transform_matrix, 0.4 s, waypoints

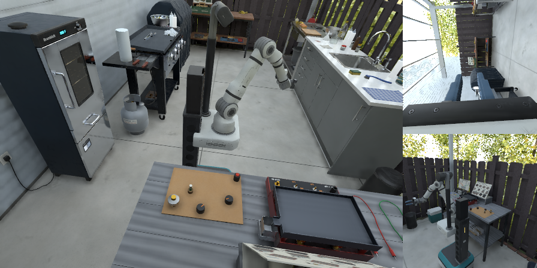R 460 464 1110, 5 100 -1, 3 -1 -100, 28. Base. Camera -45 -1158 1726, -3 78 -63, 99 9 7
matrix: 0.998 0.033 0.055 0.460 -0.054 -0.007 0.998 0.464 0.033 -0.999 -0.005 1.110; gripper: 0.028
base: 0.000 0.000 0.000

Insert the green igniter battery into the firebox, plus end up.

matrix: 0.949 0.143 0.280 0.551 -0.266 -0.106 0.958 0.355 0.167 -0.984 -0.062 1.120
